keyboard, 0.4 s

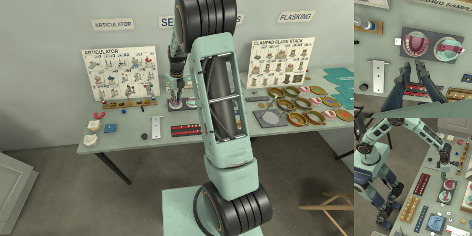R -3 584 578, -1 100 1, 86 0 51, 16. Base. Camera 674, 0 79 61, 100 0 0

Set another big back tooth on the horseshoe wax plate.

> d37 f8 s73 q37
